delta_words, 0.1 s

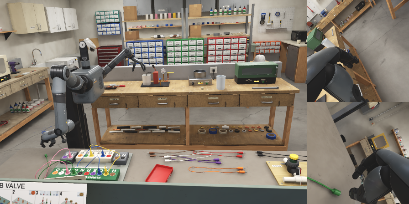R -740 762 1398, -37 86 35, -92 -29 -26, 9, tips 16 28 123, 25 64 125, 6 44 75, -13 40 67. L -179 509 2433, 0 100 0, -99 0 12, 96, tips 17 13 122, 29 -106 123, 6 -107 125, -18 -107 121. Base. Camera 868, -2 33 94, 100 5 0

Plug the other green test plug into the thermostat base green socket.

R left 29 down 28 away 22 tipaway 9 ccw 4 tipright 2 open 1t500500500i500500500m500500500r500501500 L right 0 B500500500
